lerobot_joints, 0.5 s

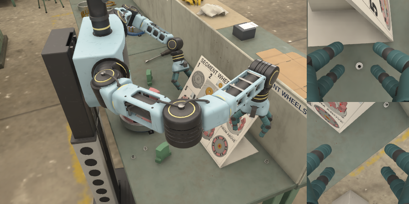R joints 99 54 -98 91 -84 90 -114, 516 -281 249, 0 0 -100, 87 -49 0, 69, tips 19 -42 131, 19 43 131, -19 42 131, -19 -43 131. L joints 29 75 -58 119 87 -47 45, 384 196 81, 13 -53 -84, -97 -23 0, 38, tips 19 27 131, 19 -27 131, -19 -27 131, -19 27 131. Torso joints 775. Base. Camera 175 -873 919, 3 76 -65, 99 -10 -7
{"right_j1.pos": 99.1, "right_j2.pos": 53.6, "right_j3.pos": -97.6, "right_j4.pos": 90.6, "right_j5.pos": -84.5, "right_j6.pos": 89.9, "right_j7.pos": -114.2, "right_grip.pos": 62, "right_thumb_x.pos": 18.6, "right_thumb_y.pos": -42.3, "right_thumb_z.pos": 131.2, "right_index_x.pos": 18.6, "right_index_y.pos": 43.0, "right_index_z.pos": 131.0, "right_middle_x.pos": -18.6, "right_middle_y.pos": 42.4, "right_middle_z.pos": 131.4, "right_ring_x.pos": -18.6, "right_ring_y.pos": -42.8, "right_ring_z.pos": 130.9, "left_j1.pos": 28.9, "left_j2.pos": 74.7, "left_j3.pos": -58.0, "left_j4.pos": 119.1, "left_j5.pos": 87.2, "left_j6.pos": -46.9, "left_j7.pos": 45.1, "left_grip.pos": 34, "left_thumb_x.pos": 18.6, "left_thumb_y.pos": 27.2, "left_thumb_z.pos": 131.2, "left_index_x.pos": 18.6, "left_index_y.pos": -26.9, "left_index_z.pos": 131.4, "left_middle_x.pos": -18.6, "left_middle_y.pos": -27.3, "left_middle_z.pos": 131.3, "left_ring_x.pos": -18.6, "left_ring_y.pos": 27.0, "left_ring_z.pos": 131.2, "t1.pos": 775.0, "forward.pos": 0.0, "left.pos": 0.0, "turn_left.pos": 0.0}

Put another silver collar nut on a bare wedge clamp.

{"right_j1.pos": 99.1, "right_j2.pos": 53.6, "right_j3.pos": -97.6, "right_j4.pos": 90.6, "right_j5.pos": -84.5, "right_j6.pos": 89.9, "right_j7.pos": -114.2, "right_grip.pos": 62, "right_thumb_x.pos": 18.6, "right_thumb_y.pos": -42.8, "right_thumb_z.pos": 131.2, "right_index_x.pos": 18.6, "right_index_y.pos": 42.7, "right_index_z.pos": 131.0, "right_middle_x.pos": -18.6, "right_middle_y.pos": 43.1, "right_middle_z.pos": 131.2, "right_ring_x.pos": -18.6, "right_ring_y.pos": -42.6, "right_ring_z.pos": 130.9, "left_j1.pos": 26.1, "left_j2.pos": 71.3, "left_j3.pos": -60.1, "left_j4.pos": 114.9, "left_j5.pos": 84.1, "left_j6.pos": -43.5, "left_j7.pos": 43.6, "left_grip.pos": 16, "left_thumb_x.pos": 18.6, "left_thumb_y.pos": 17.2, "left_thumb_z.pos": 131.2, "left_index_x.pos": 18.6, "left_index_y.pos": -17.2, "left_index_z.pos": 131.3, "left_middle_x.pos": -18.6, "left_middle_y.pos": -17.7, "left_middle_z.pos": 131.3, "left_ring_x.pos": -18.6, "left_ring_y.pos": 18.5, "left_ring_z.pos": 131.2, "t1.pos": 775.0, "forward.pos": 0.0, "left.pos": 0.0, "turn_left.pos": 0.0}
